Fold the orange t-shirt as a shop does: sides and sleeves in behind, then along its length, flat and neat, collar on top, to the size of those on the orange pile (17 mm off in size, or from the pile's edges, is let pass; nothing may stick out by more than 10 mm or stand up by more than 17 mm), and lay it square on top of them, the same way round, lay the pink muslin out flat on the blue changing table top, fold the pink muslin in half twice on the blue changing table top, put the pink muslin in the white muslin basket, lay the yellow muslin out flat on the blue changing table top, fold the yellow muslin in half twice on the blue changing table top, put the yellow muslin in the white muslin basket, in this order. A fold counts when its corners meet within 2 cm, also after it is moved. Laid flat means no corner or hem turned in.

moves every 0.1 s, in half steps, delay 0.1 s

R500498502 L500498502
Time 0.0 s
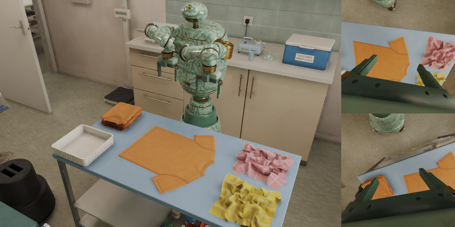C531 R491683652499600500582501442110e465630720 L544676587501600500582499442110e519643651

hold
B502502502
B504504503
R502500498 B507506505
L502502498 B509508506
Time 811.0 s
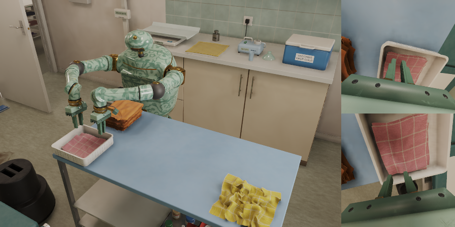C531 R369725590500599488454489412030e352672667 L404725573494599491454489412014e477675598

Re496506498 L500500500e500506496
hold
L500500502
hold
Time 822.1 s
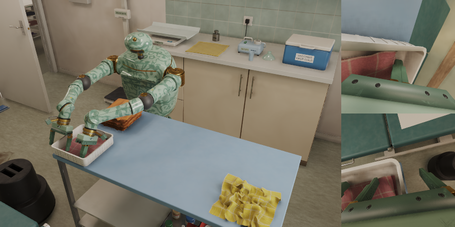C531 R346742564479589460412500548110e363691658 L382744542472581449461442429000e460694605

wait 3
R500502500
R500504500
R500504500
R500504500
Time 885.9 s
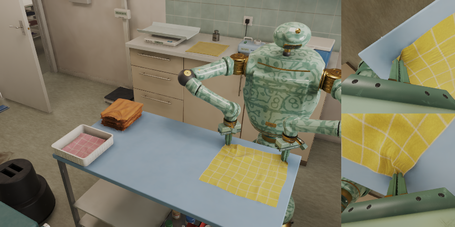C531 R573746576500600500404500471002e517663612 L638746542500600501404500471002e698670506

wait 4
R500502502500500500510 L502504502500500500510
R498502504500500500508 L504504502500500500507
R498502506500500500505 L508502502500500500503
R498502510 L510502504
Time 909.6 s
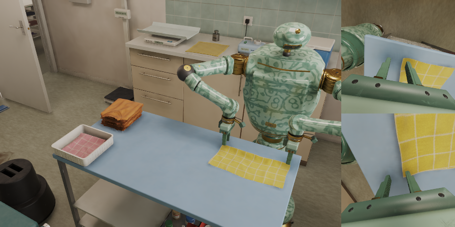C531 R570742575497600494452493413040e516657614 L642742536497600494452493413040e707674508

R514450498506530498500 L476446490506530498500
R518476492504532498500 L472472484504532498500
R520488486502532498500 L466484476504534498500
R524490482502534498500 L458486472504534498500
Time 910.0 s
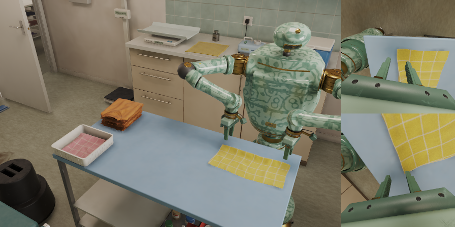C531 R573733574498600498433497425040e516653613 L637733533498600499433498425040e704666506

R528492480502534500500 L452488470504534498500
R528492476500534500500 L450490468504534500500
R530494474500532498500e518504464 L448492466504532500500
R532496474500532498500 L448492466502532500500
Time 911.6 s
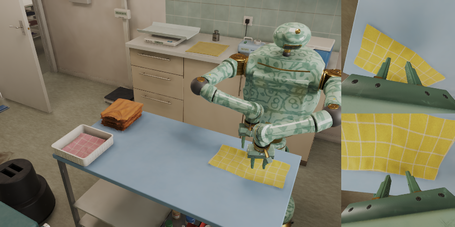C531 R594733550500600501401500516040e533663587 L596731512506599515401504516040e664661512

R516510470498534500500 L456512494506532502500
R516516472500534500500 L456516498506532502500
R516532476500530500500 L456528502508530502500
R514546480498524500500 L460538504506528502500
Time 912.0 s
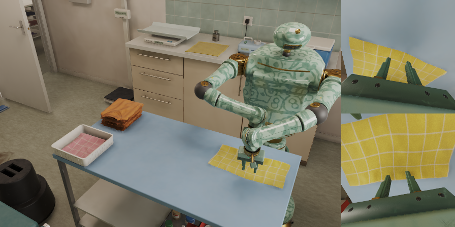C531 R598737543500600501409499542040e538669582 L585736511510598519409501541040e646665524

R510534488498514500500 L474528504504518502500
hold
hold
hold
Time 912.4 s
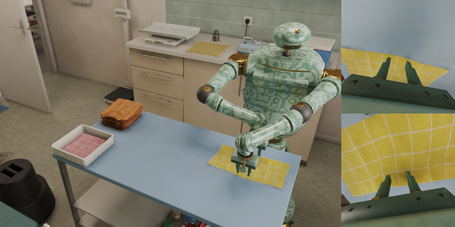C531 R599742542500600500412500547040e540672582 L582739511511597521412500548040e639669531

R500506500
R498512500
R500512502
R500508502
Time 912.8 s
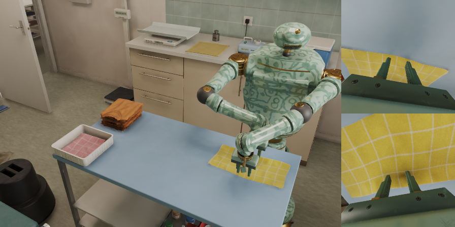C531 R599743541500600500412500547040e540673582 L582740511511597520412500548040e639669531

R502506500
R502506500
hold
R500500502
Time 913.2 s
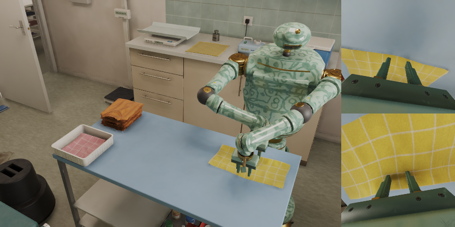C531 R599745541500600500412500547040e541674582 L582739511511597520412500548040e639669531

hold
R500498502500502500500
hold
hold
hold
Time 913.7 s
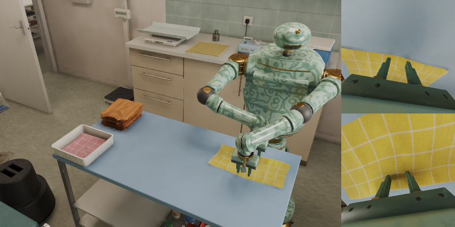C531 R599745542500600500412500548040e541674582 L582739511511597520412500548040e639669531

hold
R500500500
R500502500
hold
R502502500
R502502500
R500502502
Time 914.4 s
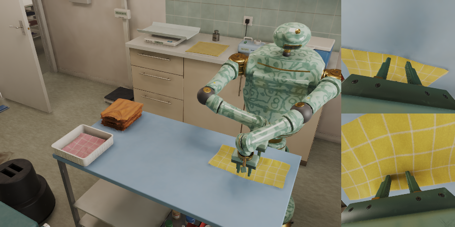C531 R599745541500600500412500548040e541674582 L582739511511597520412500548040e639669531

R500502502
R500502500
R500502500
hold
hold
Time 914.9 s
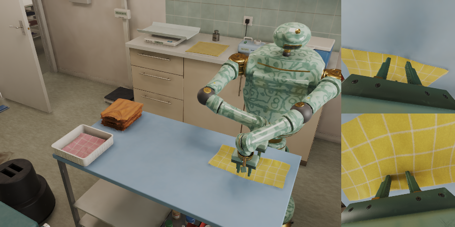C531 R599746541500600500412500548040e541674582 L582739511511597520412500548040e639669531

hold
R502502502
R502502504
R504502506
R504502508
R506502510
R506502512
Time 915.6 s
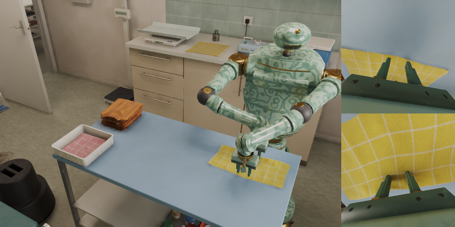C531 R599746542500600500412500548040e541675582 L582740511511597520412500548040e639669531

R506502512
R504502510
R504502510
R504502510
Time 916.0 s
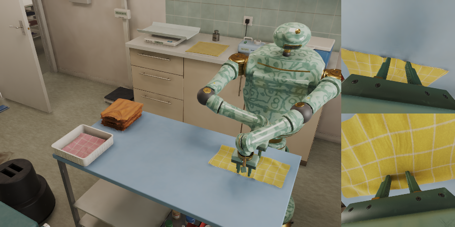C531 R600746544500600500412500548040e541675582 L582739511511597520412500548040e639669531

R504502508
R504502506
hold
hold
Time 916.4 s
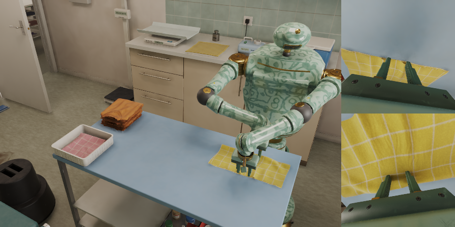C531 R601746545500600500412500548040e541675582 L582739511511597520412500548040e639669531

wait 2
R502502504
R502502506
R504502508
R504500508
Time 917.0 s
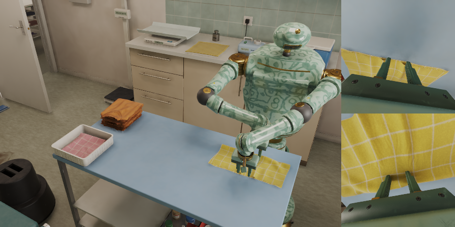C531 R601746546500600500412500548040e541675582 L582739511511597520412500548040e639669531

R504502508
hold
R502502504
R502502504
hold
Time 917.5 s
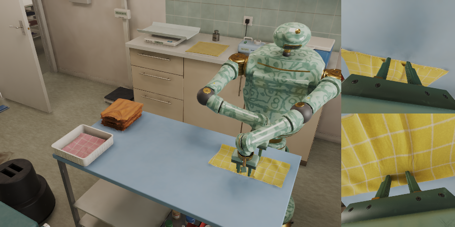C531 R602746547500600500412500548040e541675582 L582739511511597520412500548040e639669531

hold
hold
L502504508498496500500
L502510516498492500500
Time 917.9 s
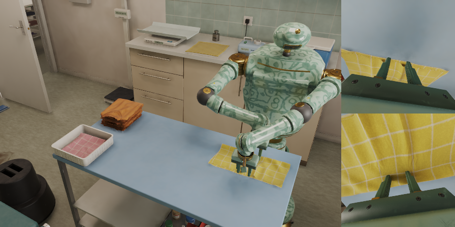C531 R602746547500600500412500548040e541675582 L582740512511597520412500547040e640669530

L504514522
L504516522
L502514516
L502510510
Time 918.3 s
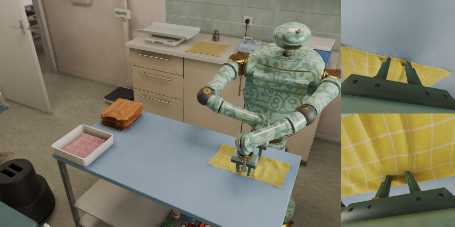C531 R602746547500600500412500548040e540675582 L582743515510598520410500545040e643669527

hold
hold
L500500500
hold
hold
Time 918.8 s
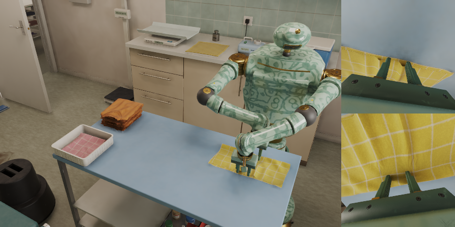C531 R602746547500600500412500548040e541675582 L582744516510598520410500545040e643670527

hold
L502494498500498500486
L504492496500498500469
L506494496
L506500500500500500492
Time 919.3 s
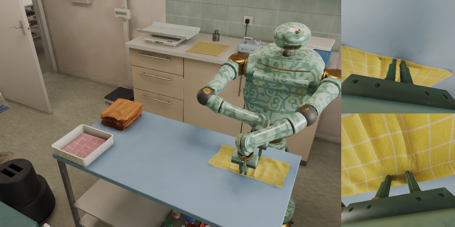C531 R602746547500600500412500548040e541675582 L583743515510598520410500544009e643670527

L506504502
L506508502
L504506502
L502504502
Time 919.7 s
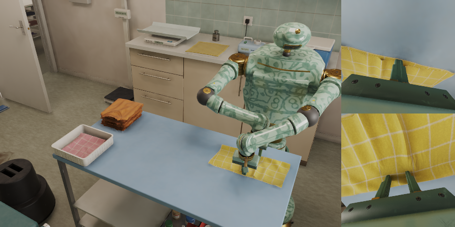C531 R602746547500600500412500548040e541675582 L584744515510598520410500544000e645670525

hold
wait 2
L500500502
L500502502
L500504502
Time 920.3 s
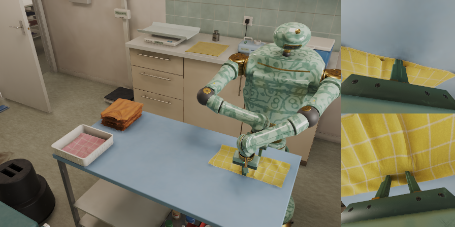C531 R602746547500600500412500548040e541675582 L584745516510598520410500544000e645670526

hold
L502502500
L502504500
L502504502
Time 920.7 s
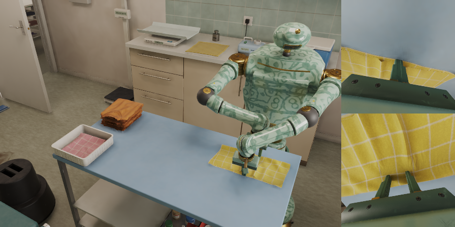C531 R602746547500600500412500548040e541675582 L584746516510598520410500544000e645671526

L500504502
L500504502
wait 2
L502504502
L504504500
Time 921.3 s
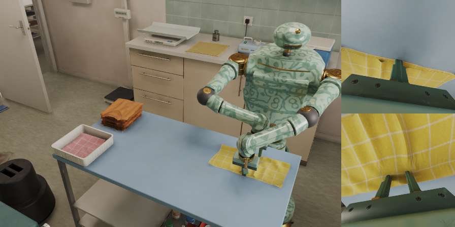C531 R602746547500600500412500548040e541675582 L584746516510598520410500544000e645671526

L506504500
L508502498
L510502496
L510504494
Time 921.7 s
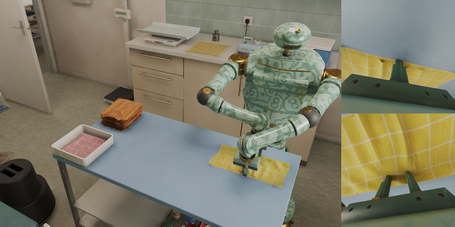C531 R602746547500600500412500548040e541675582 L585746515510598520410500544000e646671525

L510504494
L512502494
L510504494
L508504496
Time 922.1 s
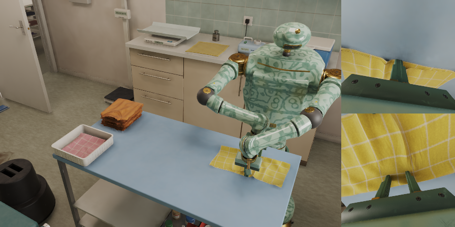C531 R602746547500600500412500548040e541675582 L587746514510598520410500544000e648671523

L508502498
hold
L504504498
hold
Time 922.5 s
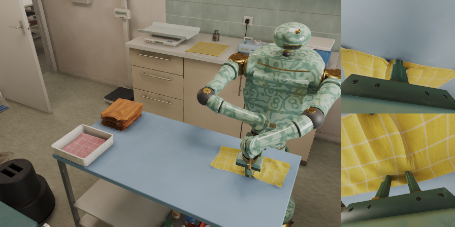C531 R602746547500600500412500548040e541675582 L588746514509598520410500544000e649671522

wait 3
L500504500
L496502502
L494504504
L492504504
